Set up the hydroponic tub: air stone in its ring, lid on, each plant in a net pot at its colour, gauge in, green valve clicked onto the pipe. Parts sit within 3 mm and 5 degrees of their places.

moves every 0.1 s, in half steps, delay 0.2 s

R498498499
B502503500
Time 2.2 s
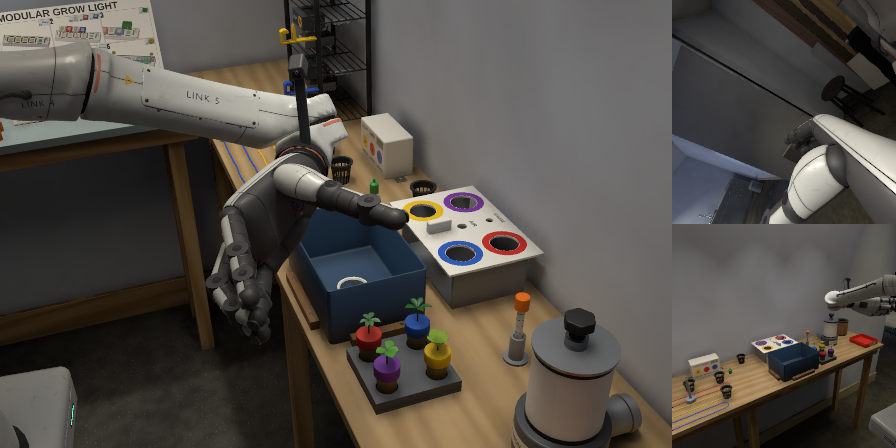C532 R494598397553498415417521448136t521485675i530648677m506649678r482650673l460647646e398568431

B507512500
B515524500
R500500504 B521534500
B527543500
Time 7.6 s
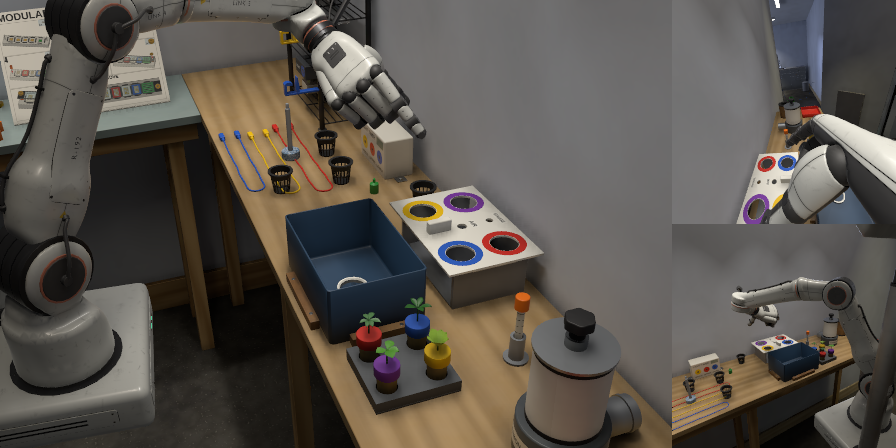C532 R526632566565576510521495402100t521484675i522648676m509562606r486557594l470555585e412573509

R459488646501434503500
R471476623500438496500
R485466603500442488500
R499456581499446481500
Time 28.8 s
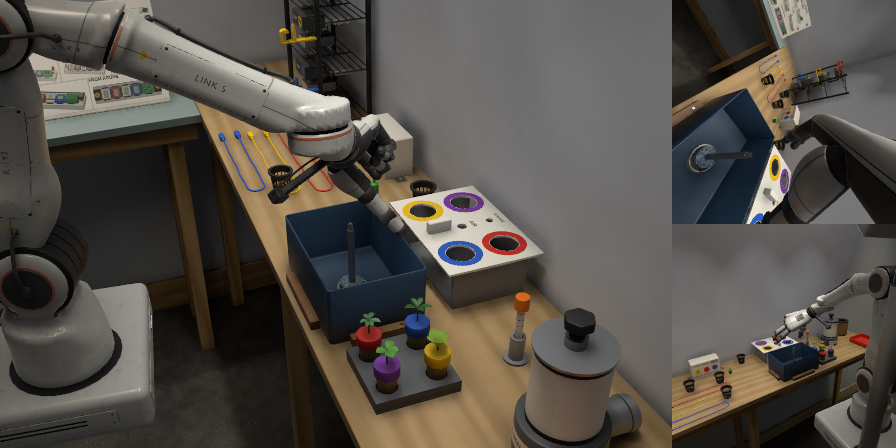C532 R515654522556581518475495597136t521484675i534648677m509649678r486557594l470555585e396563474

R503498499t500503501i500498501m500499500
R516496504498498504500t500512502i500491501m500494500
R534492509497496505500t500517501i500485501m500488500
R557490517493494508500m500488500
R573490524492494511500t500510500i500490500m500488500
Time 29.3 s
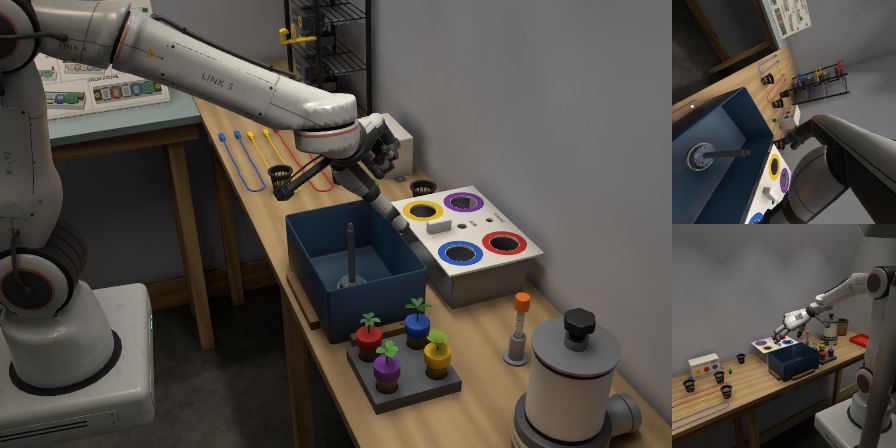C532 R519654523554582518474496596124t521495677i534638678m509643678r486557594l470555585e401563475

R581498526493494512500t500511500i500489500m500488500
R578504524494492511500t500514500i500489500m500488500
R561510517496494507500t500512500i500489500m500488500
R541514513498496504500t500511500i500489500m500488500
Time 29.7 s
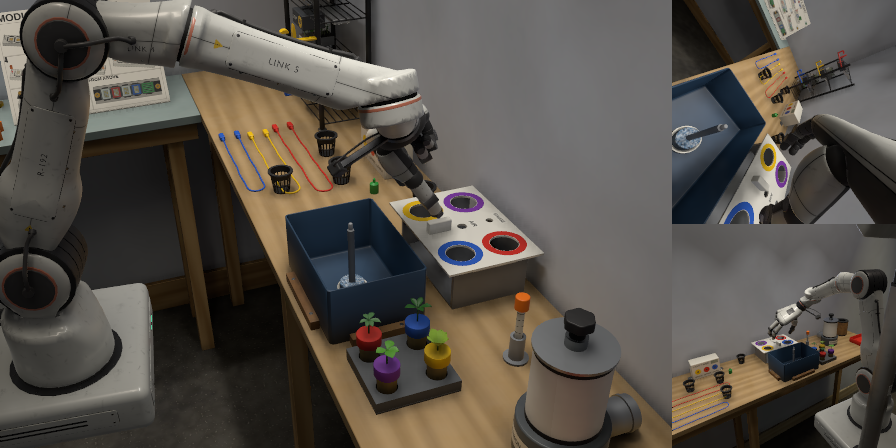C532 R533654528546587515470499595098t521508677i534626678m509629678r486557594l470555585e417567477

R519520506t500510500i500489500m500488500
R504522500t500509500i500488500m500488500
R498514499t500509500i500488500m500488500
Rt500509500i500487500m500488500
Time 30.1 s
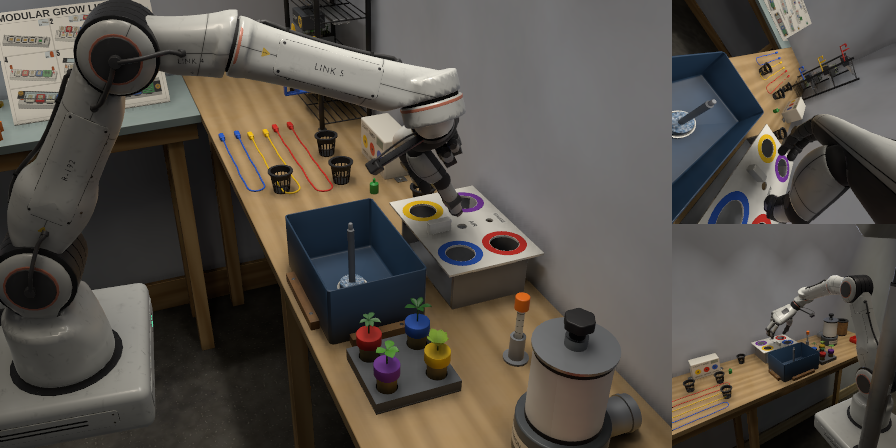C532 R541659531542589515467500594066t521523677i534610678m509612678r486557594l470555585e430573479

Rt500509500i500489500m500488500
Rt500509500i500494500m500495500
Rt500503500i500497500m500495500
Rt500503500
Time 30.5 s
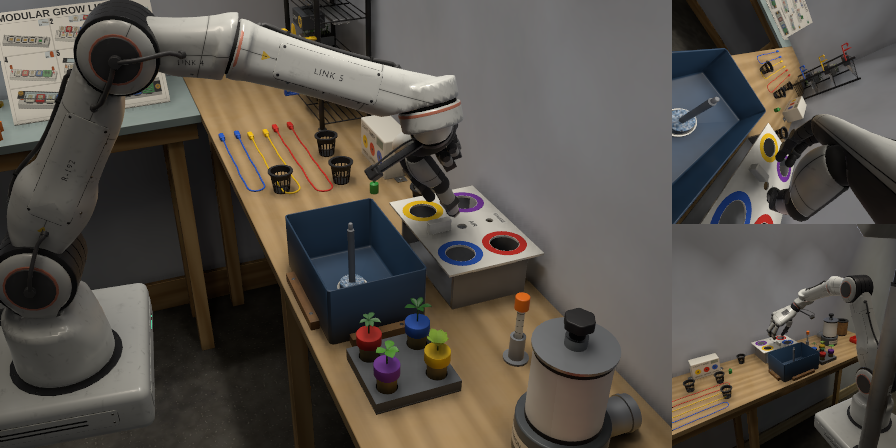C532 R541659531543589515467500594041t521534677i534596678m509598678r486557594l470555585e430573479

Ri500498499
Rt501509498i499495498m500495498r500500497l500501497
Rt500501500i500501500m501500500r500500501l501500500
Ri500502501m500501500r500500501l500500501
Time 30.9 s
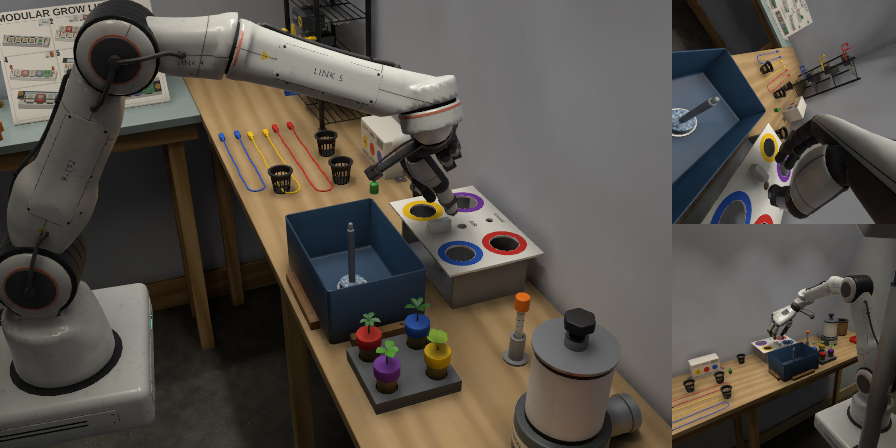C532 R541659531543589515467500594034t521538676i533593677m509594678r486557593l470555584e430573479

R496498498
hold
hold
Rl501500500
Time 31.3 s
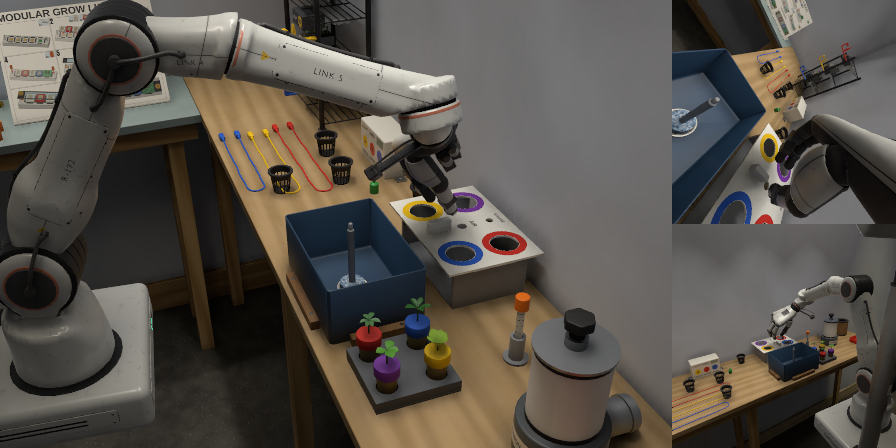C532 R541659531543589515467500594036t521538677i533595678m509595678r486557594l469555585e430573479

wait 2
R498512499499500502500
R498526499
R498536499500502500500
R496534498
R496530498
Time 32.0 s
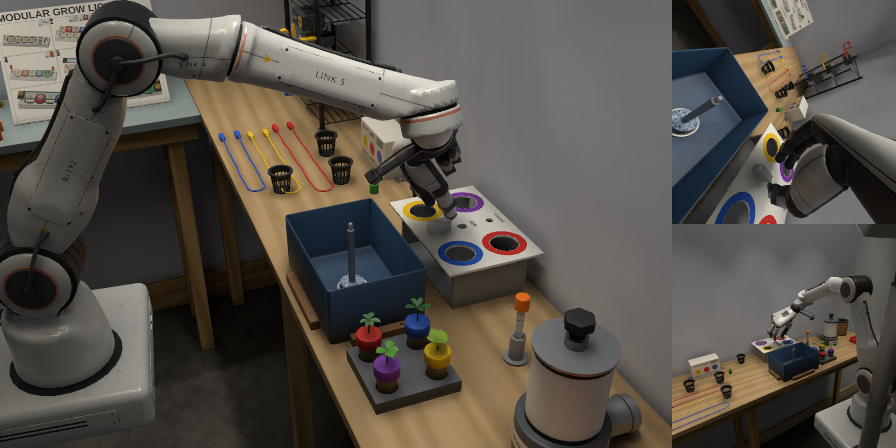C532 R541662531542589515467500594036t521538677i533595678m509595678r486557594l470555585e431574479

R496524498
R498512499
R498502499
hold
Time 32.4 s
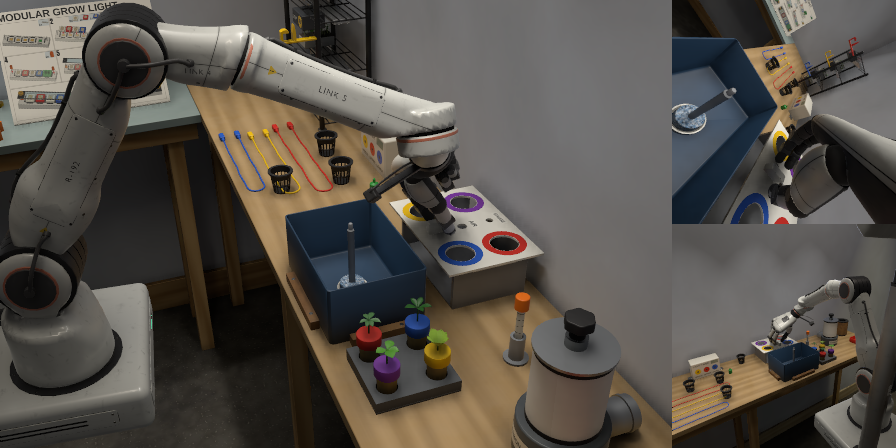C532 R541669531543589515468500595036t521538677i533595678m509595678r486557594l470555585e433575479

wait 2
Rt500505500i500494500m500496500
hold
Rt500505500i500494500m500496500
Rt500505500i500494500m500496500
Rt500504500i500494500m500496500
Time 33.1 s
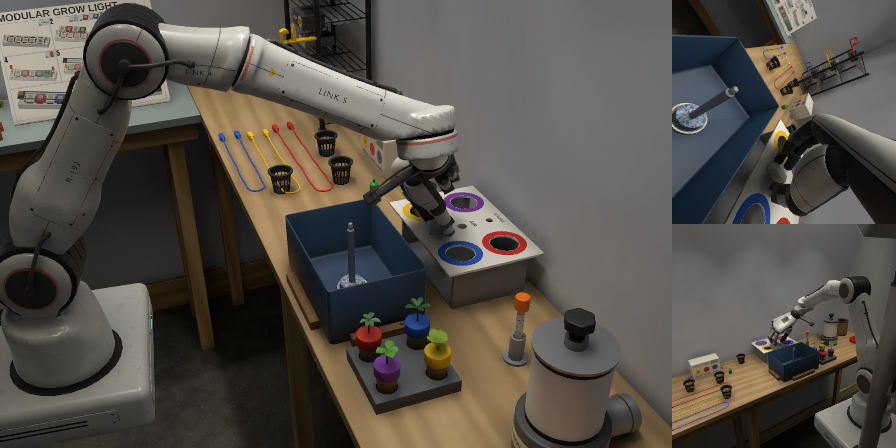C532 R541670531543589515468500595029t521541677i533591678m509592678r486557594l470555585e433575480

Rt500504500i500494500m500496500
Rt500505500i500494500m500495500
Rt500505500i500494499m500496500
Rt500505500i500499499m500495500
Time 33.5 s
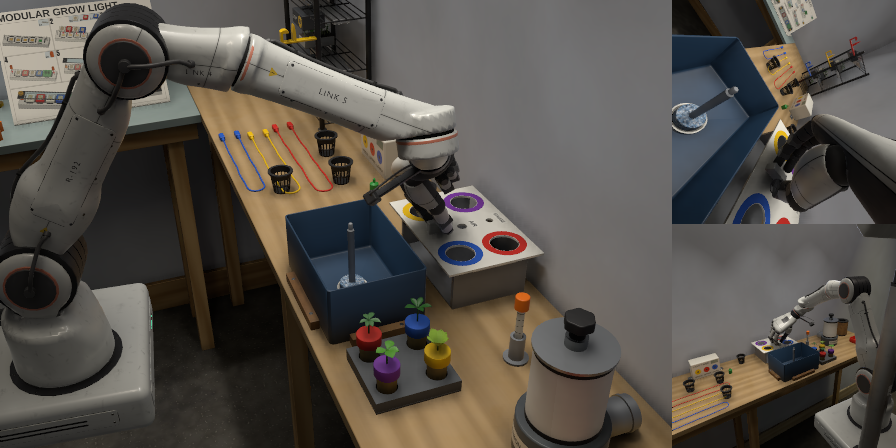C532 R541670531543589515468500595018t522546677i533584678m509588678r486557594l470555585e433575480

Rt500500499m500495500
Rm500495500
Rt500508498i499496499m500498499r500500499l500500499
Rt502524493i498490497m500493496r500500496l500501497
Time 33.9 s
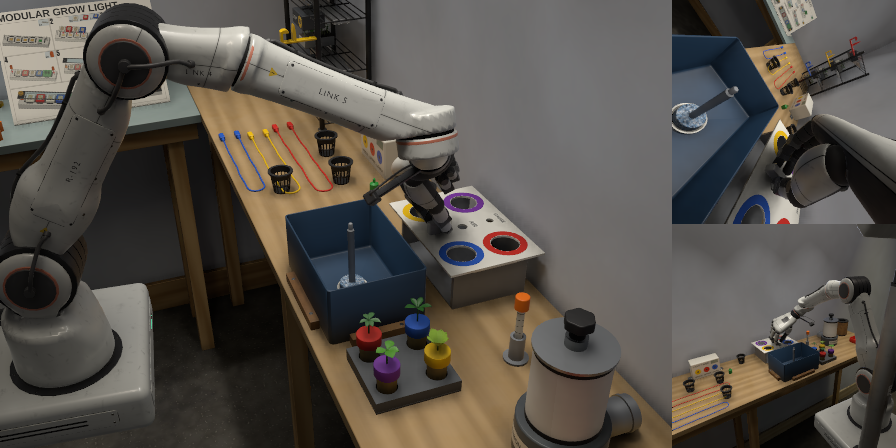C532 R541670531543589515468500595012t521549677i534582678m509582678r486557594l470555585e433575480

Rt504536487i497484495m499488493l501500496
R498490499t504537485i497482493m499484492r500500496l501501496
R498476499i497481493r500500496l501501496
R492458498i497481492r500500496
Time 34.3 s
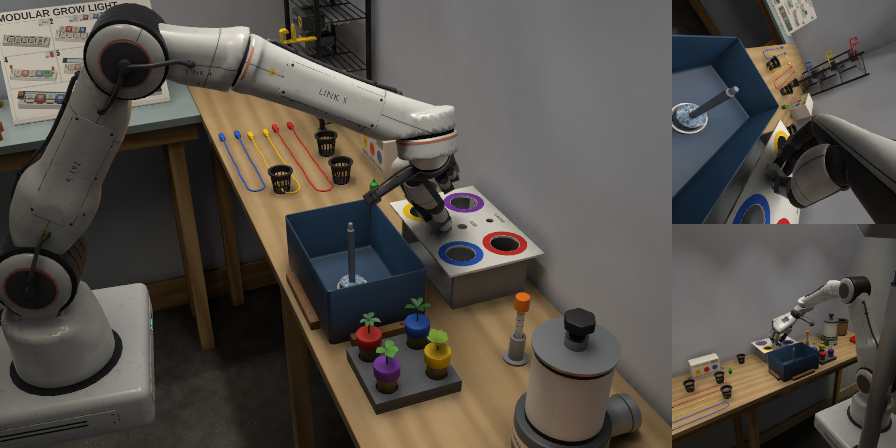C532 R541670531543589515468500595008t522552676i533581678m509582678r486557591l470556582e433575480

R482446495m498483491r500501496l500501497
R468436487r500501496l500501497
R449434481
R433438477r500501496l500501497
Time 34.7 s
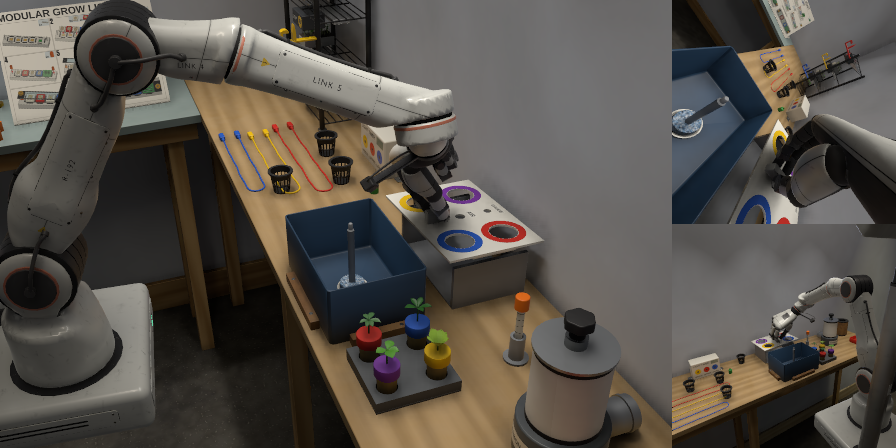C532 R539662530543589515468500595007t521552676i534580678m509582678r486557586l470557578e429573479

R423446474
R416460470r499501497l500501497
R409478466
R408494468m500487494r499502498
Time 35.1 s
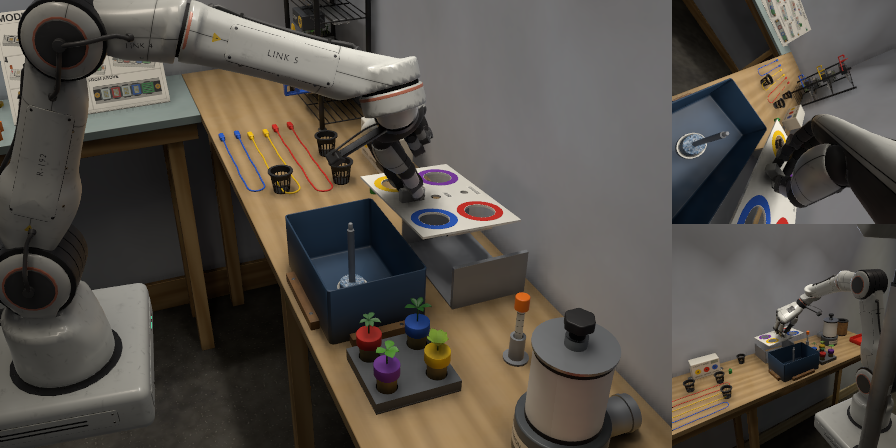C532 R524648525543589515468500595007t521552676i535580678m508581677r486559581l469559574e409565476

R410502469
R415506472
R421510473t505534486i495481492m499485493r500501499
R434512475
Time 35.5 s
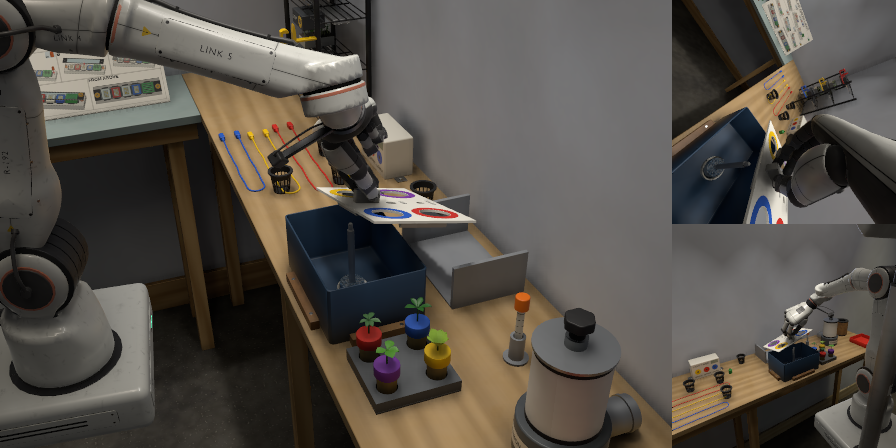C532 R507647519544589515468500595005t521554676i535580678m509580677r485560580l469559572e394562474

R452510483
R472506489
hold
hold
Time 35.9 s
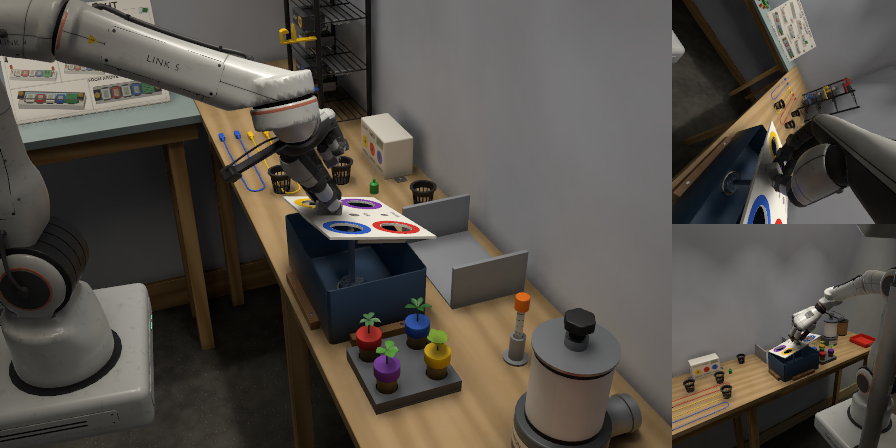C532 R493649514544589515468500595005t521553676i535581678m509580677r486561579l469559572e381562474

R500500500
Rt506533486i495480491m499485492
hold
hold
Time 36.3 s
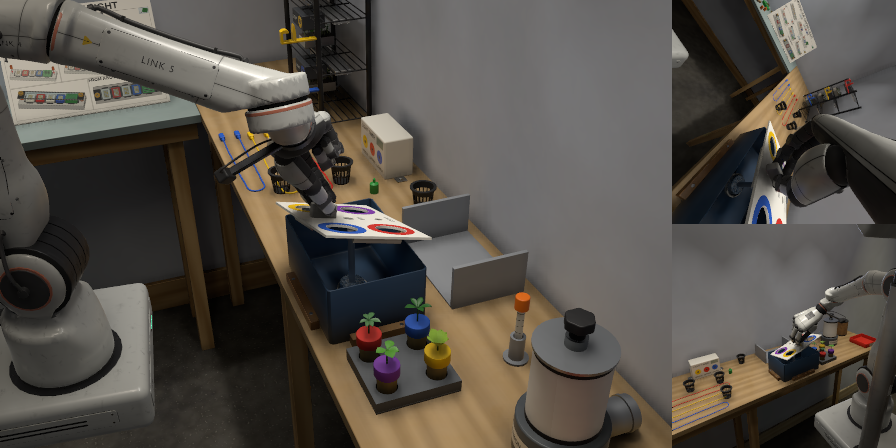C532 R491650514543589515468500595005t521554676i535581678m509580677r486561579l469559572e380562474

hold
hold
R497500496506500497500
R497502496515502494500
R497504494524502490500
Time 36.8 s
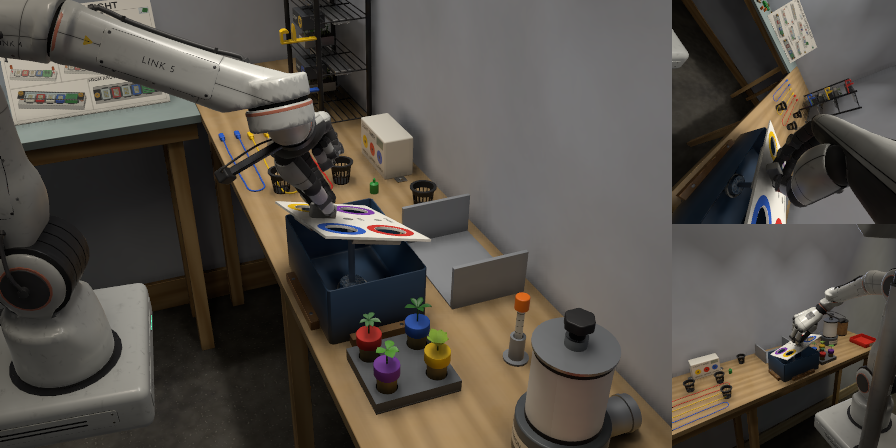C532 R491650514543589514468500595005t521554676i534581678m509580677r486561579l469559572e380562474

R496506491529502489500
R499506490530502487500
R498508492530502487500
R498508495524502490500t507533486i495479491
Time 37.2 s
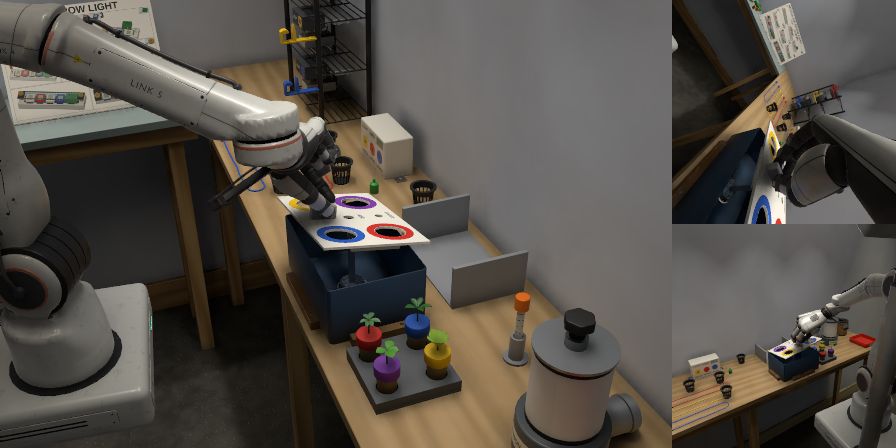C532 R491651513549581530469484594005t521554676i534581678m509580677r486561579l469559572e379563475

R500504496515502494500
R499500497506502497500
hold
R498498499500500500500
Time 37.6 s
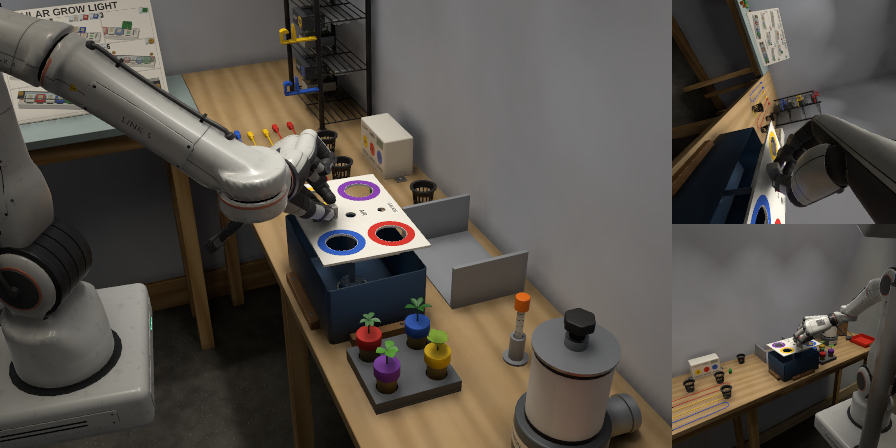C532 R491652513555573541468472591005t521554676i534581678m509580677r486561579l469559572e382562475

hold
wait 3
R500500500
hold
R500498500
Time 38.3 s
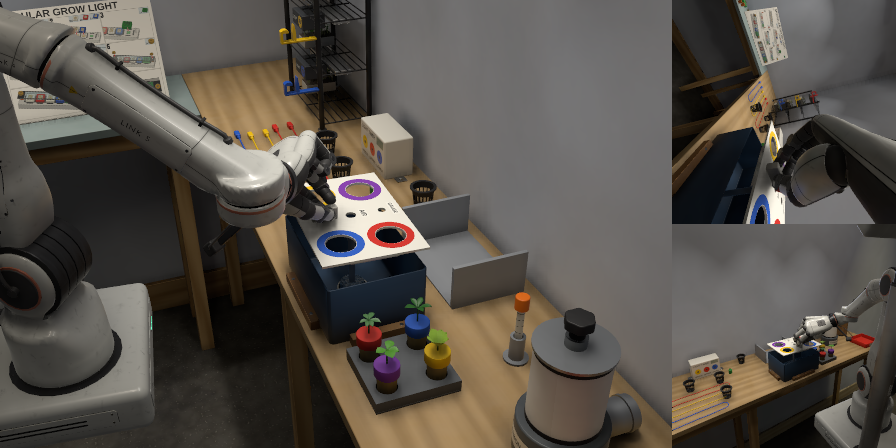C532 R491652513555572542469472591005t521554676i533581678m509580677r486561579l469559572e382562475

hold
hold
R498510499499498497500
R498522499498496495500
R498526499498496495500
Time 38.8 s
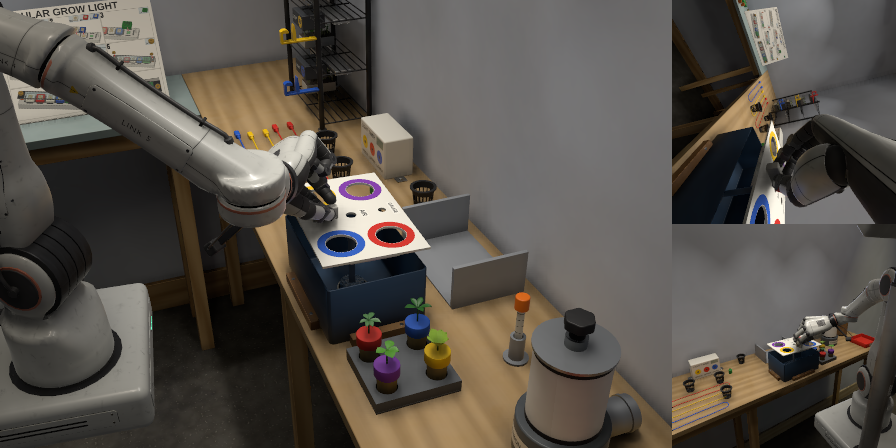C532 R491652513556572542468472591005t521554676i533581678m509580677r486561579l469559572e382562475

R499524497i496478490
R499522497
R498520499
R498510499
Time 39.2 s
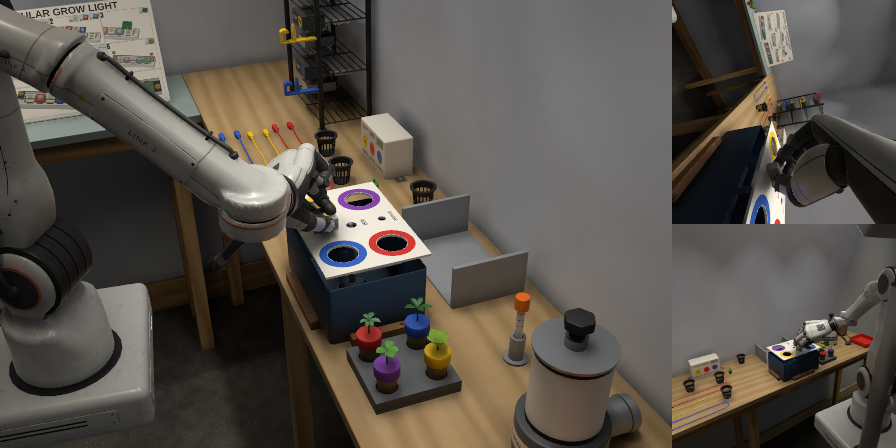C532 R491658513556571542466474590005t521554676i534581678m509580677r486561579l469559572e385562474

R498502499
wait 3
R500500500
R500504500502502501500
R498508499
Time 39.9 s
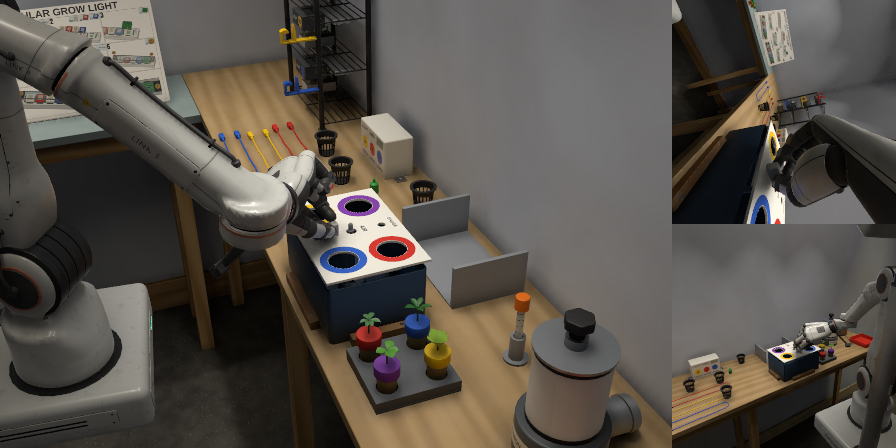C532 R491660513556571542466474590005t522554676i535581678m509580677r486561579l469559572e387562474

R498510499
R498510499
R498510499t507533486i494477490m499486493
R496510498
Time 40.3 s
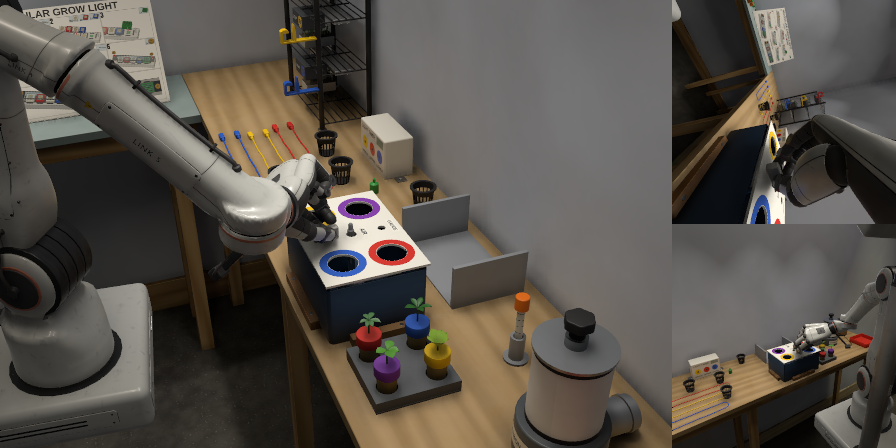C532 R491662513556571542467473590005t522554676i535581678m509580677r486561579l469559572e388562474

R496512500
hold
hold
R500502500
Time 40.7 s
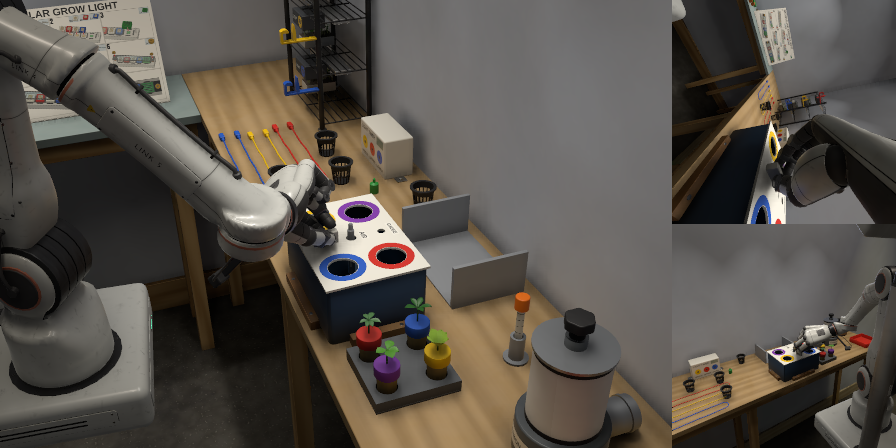C532 R491664513557570542466473590005t521554676i532581678m509580677r486561579l469559572e389562473

R502498501
R502496501499500502500
hold
hold
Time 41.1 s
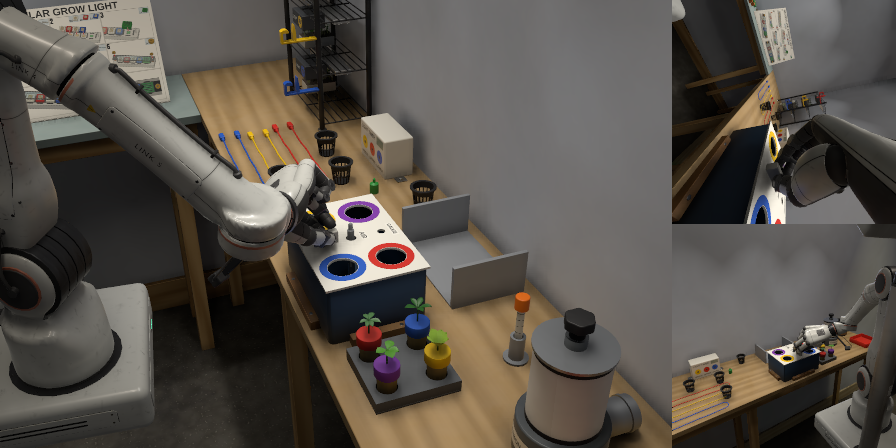C532 R491664513556571542467473590005t521553676i532581678m509580677r486561579l469559572e389562473

hold
Rt504517495i499488496m499493497
Rt499500500i500499500m500499500
Rt500499500i500501500m500501500
Rt500499500i499501500m500502500
Rt500499500i499502500m500503500
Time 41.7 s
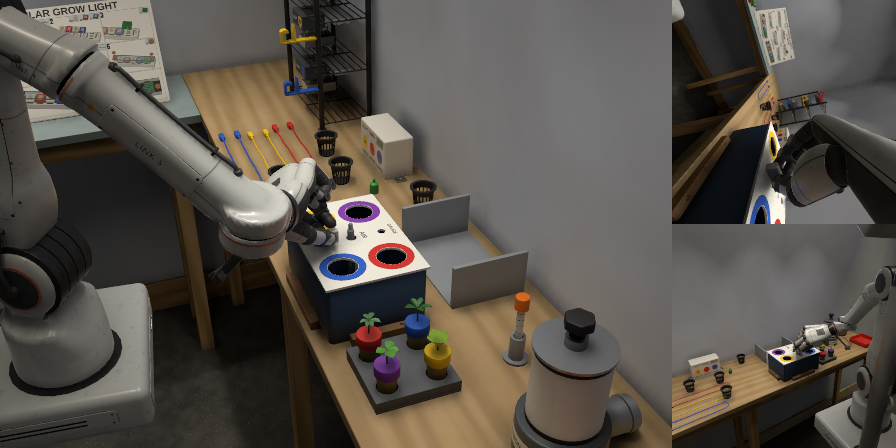C532 R491663513556571542467473590008t521552677i533582678m509580677r486561579l469559572e389562474

Rt500498499i499502499m500504500
Rt500491499i500508499m500508500r500498505l501498504
Rt500491500i501507500l500498504
Rt500494501i501504501m500505501r500498510l501498508
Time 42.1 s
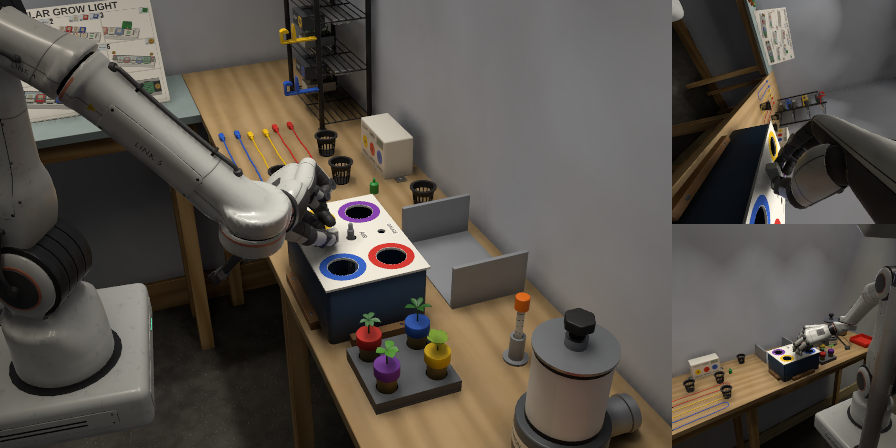C532 R491663513556571542467473590013t521550676i532585678m509583677r486561579l469559572e389562474

Rr500499507l501498506
Ri501499500r500500505l501500505
Rr500500503l500500502
Rr500500503l500500503
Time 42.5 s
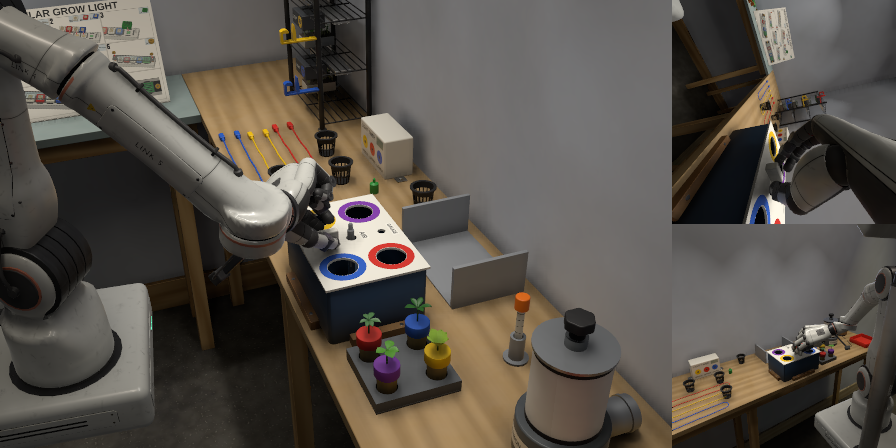C532 R491663513556571542467473590026t521542677i533590678m509590678r486558589l469556581e389562474

hold
Rr500499502
R500492500
R500474500l501500501
R503460504
R506456510
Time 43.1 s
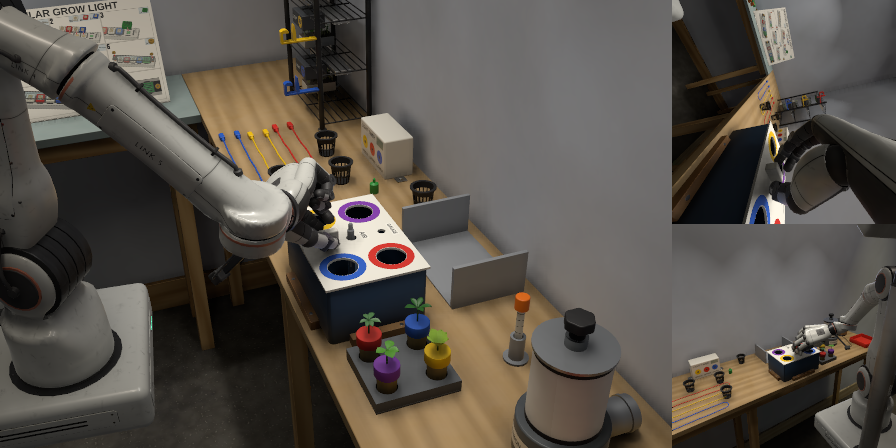C532 R491662513556571542467473590026t521542677i534590678m509590678r486557593l469556584e387562474

R516464525
R526480539
R535494553
R541500563
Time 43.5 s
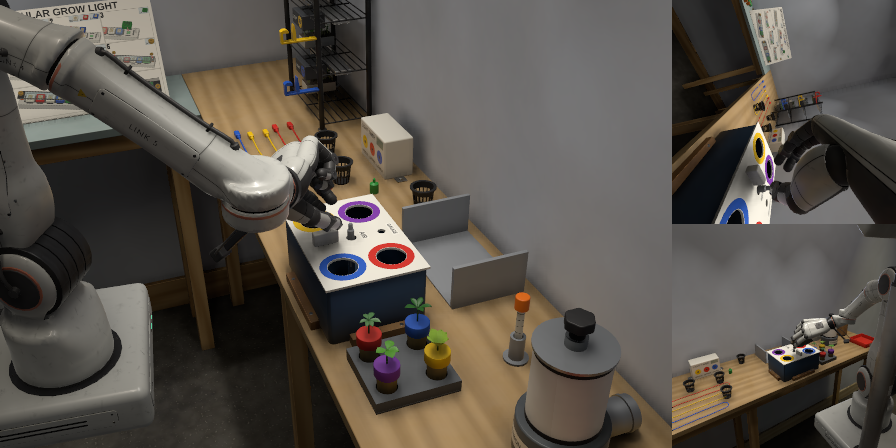C532 R493654516556571542467473590026t521542677i534590678m509590678r486557594l470556585e384562474

R538500560
R527500542
R514498524
hold
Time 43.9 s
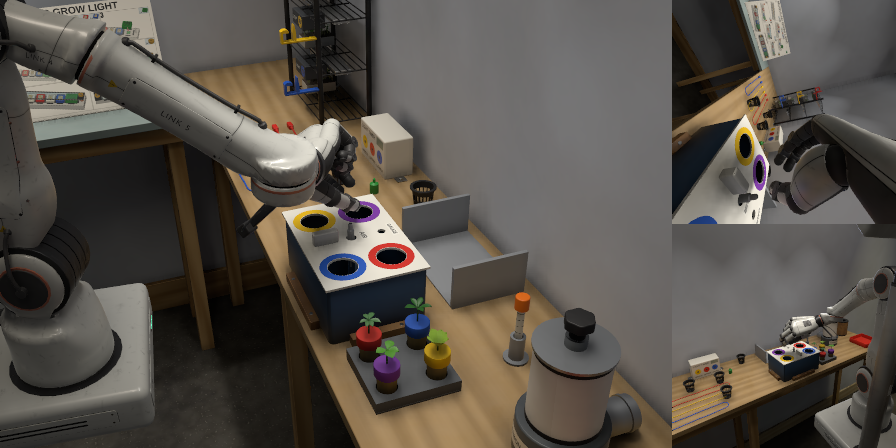C532 R501654529556572541467474591026t521542677i534590678m509590678r486557594l470556585e391562474

hold
hold
hold
R500500500i500501500
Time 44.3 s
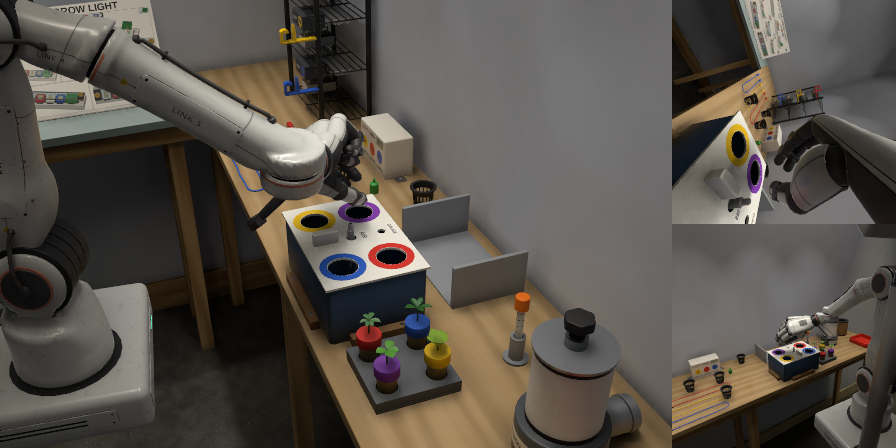C532 R503654532556571542467473590026t521542677i534590678m509590678r486557594l470556585e393562474

Rt500494501i500509502m499496496
Rt500477503i497528504m498480479
Rt500457501i493545501m498474455
Rt501454498i493544497m500479442
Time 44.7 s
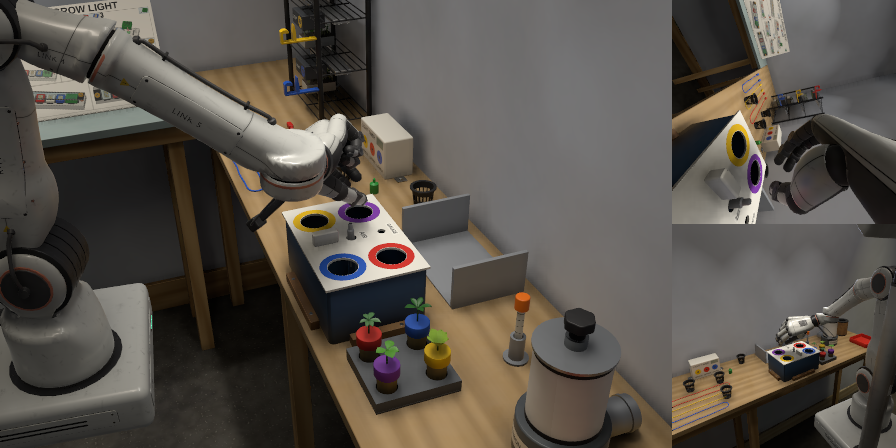C532 R503654532556571542467473590028t521541677i534592679m509589677r486557594l470556585e393562474

Rt500464495i492530494m501492456
Ri494514496m502498479
Rm501499492
Rt500498500i498503499m500501494
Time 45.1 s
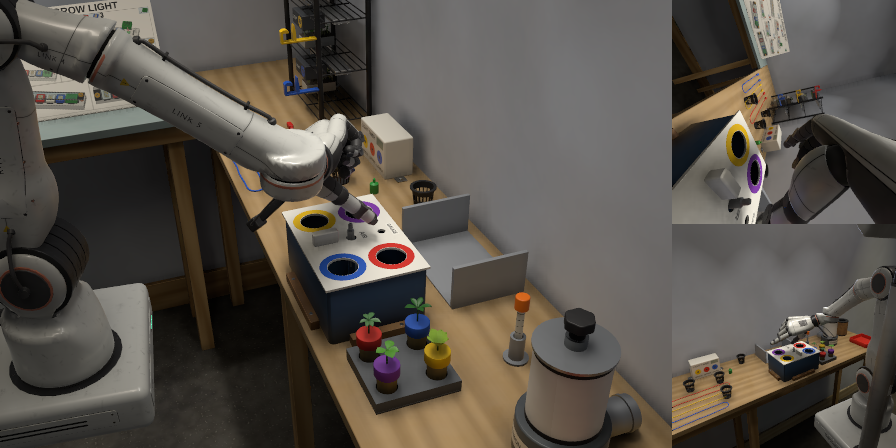C532 R503654532556571542467473590090t522492677i526644678m508561616r486557594l470556585e393562474

hold
hold
R508494514497500501500t500509502i500497501
R519490531495500502500t500514501i500493501
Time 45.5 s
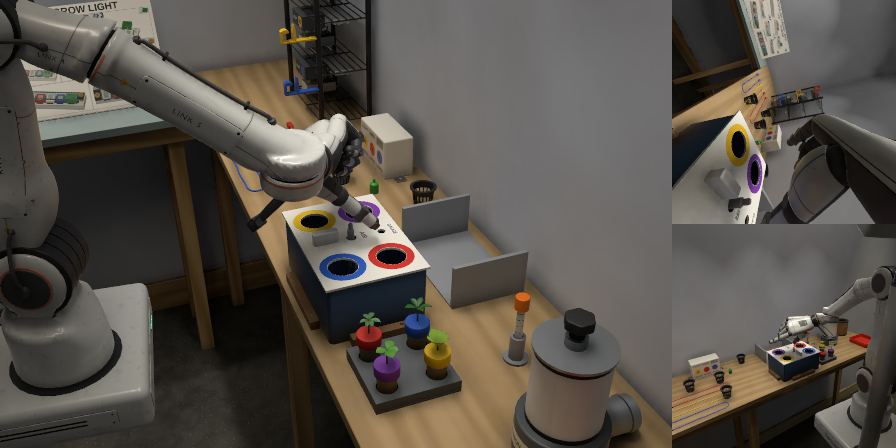C532 R503654532556571542467473590100t521484675i522648676m509562606r486557594l470556585e393562474

R533488552493498501500t500515501i500488501
R540484568491498500500t500511500i500490500
R546484578488498500500t500511500i500493499
R551484582489498499500t500512500i500493499
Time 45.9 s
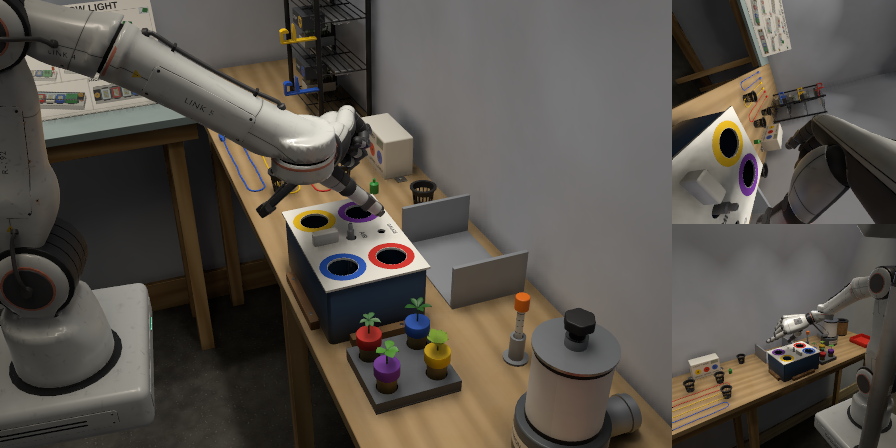C532 R507652539555573540466476591081t521498677i522638679m508562606r486557594l470556585e396563475

R554488584489498499500t500512500i500489500
R551494585489496499500t500511500i500489500
R551504585489496499500t500509500i500488500
R549514581489498499500t500498500i500499500
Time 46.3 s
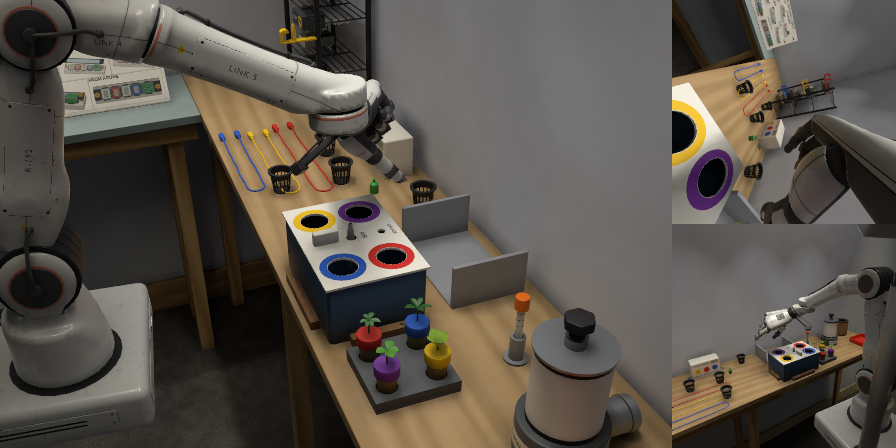C532 R519650556554577533465485592061t521512677i522627678m508562606r486557594l470556585e407564479

R546528578489498499500t500507500i500491500m500500498r500500498l500500498
R544540574492498498500t500499500i500498500m501500500r500500501l500499500
R540552568492498498500t500503500i500495500r500500501
R535556560494498499500t500507499i500492499m500499500r500501500l501500500
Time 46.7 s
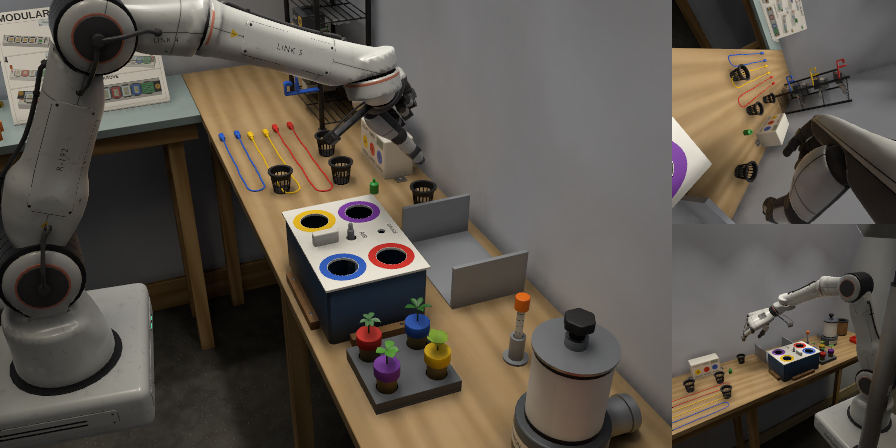C532 R530654575553581526463494593052t521517677i522618678m508562605r486557593l470556584e422570489

R529556548496498498500t501522497i501478497m500500496r500500496l501501497
R520552534497498496500t500504500i500495500m499500500r500500499l500501500
R511542517499500497500t500493501i499508501r500500501l500500501
R503534504m500500503
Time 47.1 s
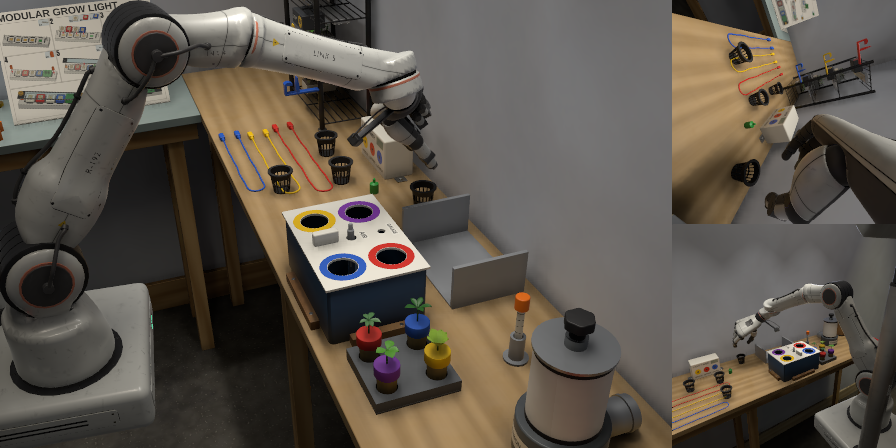C532 R538666588552582522462499592034t521528676i522604677m509562604r486557593l470556584e434579499

R497518496
R497504496
hold
hold
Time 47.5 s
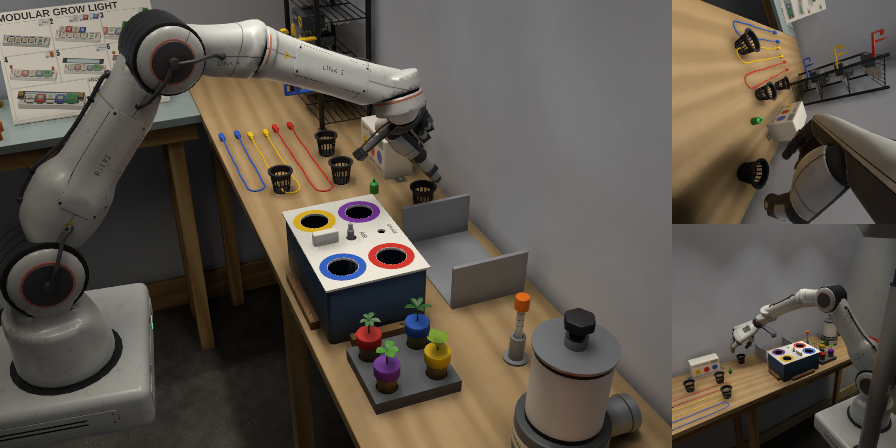C532 R540674591553582522462500592044t521522677i521612678m509562605r486557593l470556584e437582501

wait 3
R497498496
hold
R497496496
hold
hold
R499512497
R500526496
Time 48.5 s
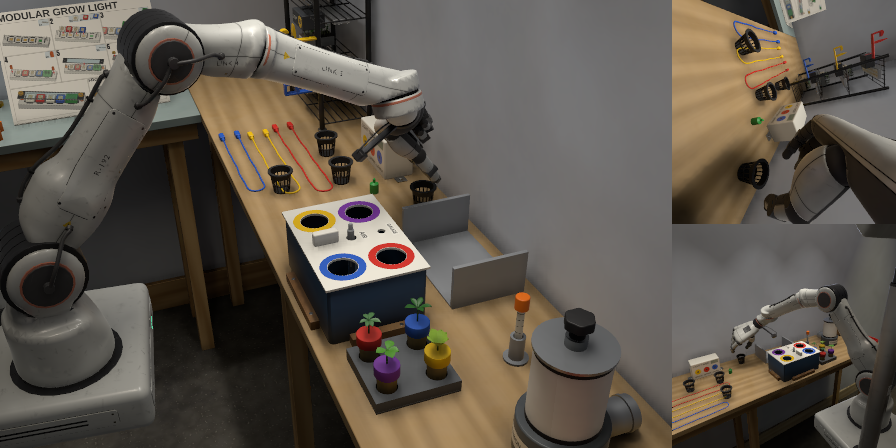C532 R539674590553582522462500592044t521521677i521612678m509562606r486557593l470556584e437582501

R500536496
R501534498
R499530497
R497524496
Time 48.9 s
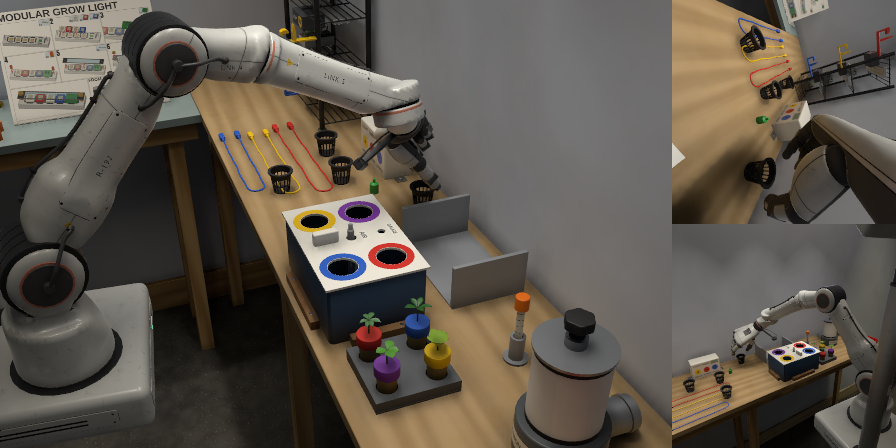C532 R540679590553582522462500592044t521521677i521612678m509562606r486557593l470556584e438584502

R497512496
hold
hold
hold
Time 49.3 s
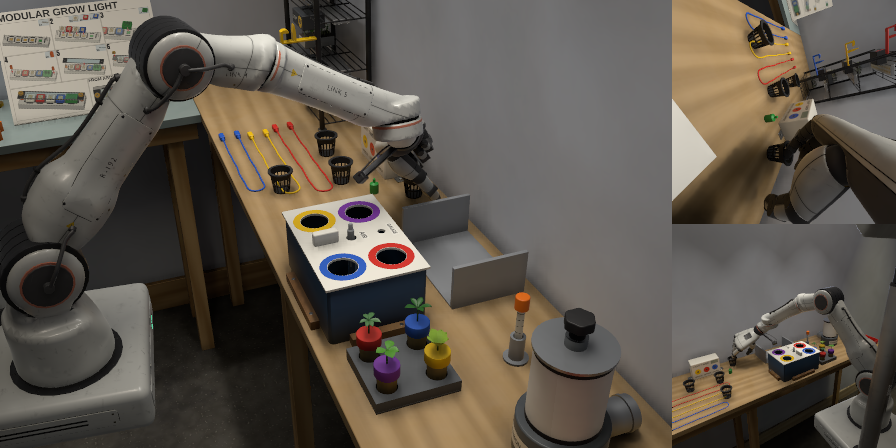C532 R540685590553582522462500592044t521521677i521612678m509562606r486557593l470556584e440585502

hold
R498478499t500497500i500502500
R500460500
R498446504
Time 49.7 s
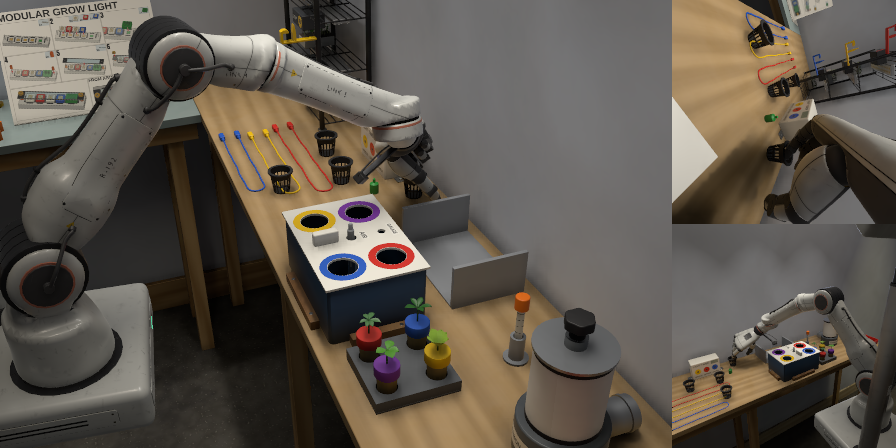C532 R540683590553582522462500592045t521521677i521612678m509562606r486557593l470556584e440585502

R494444511500498500500
R489450528500496500500
R485466544500494500500
R485486549500492500500
